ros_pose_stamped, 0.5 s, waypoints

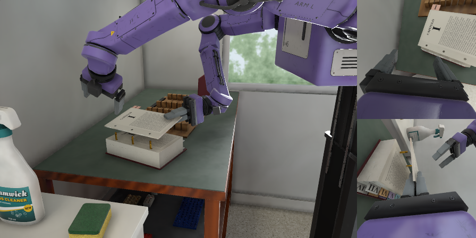R 501 -28 121, 85 50 -15, 9 14 99, 8. L 688 52 208, 21 -62 -76, -87 24 -44, 94. Base. Camera 464 862 436, 1 -94 -34, -100 0 -1
right_pose: {position: {x: 0.5012, y: -0.0284, z: 0.1210}, orientation: {x: 0.351, y: 0.671, z: 0.554, w: 0.347}}
right_gripper: {position: 0.0079}
left_pose: {position: {x: 0.6882, y: 0.0518, z: 0.2084}, orientation: {x: 0.516, y: -0.783, z: 0.337, w: 0.086}}
left_gripper: {position: 0.0940}
base: {forward: 0.0000, left: 0.0000, turn_left: 0.000}

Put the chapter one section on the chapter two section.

right_pose: {position: {x: 0.5027, y: -0.0259, z: 0.0807}, orientation: {x: 0.350, y: 0.667, z: 0.558, w: 0.347}}
right_gripper: {position: 0.0000}
left_pose: {position: {x: 0.6881, y: 0.0517, z: 0.2085}, orientation: {x: 0.516, y: -0.783, z: 0.337, w: 0.086}}
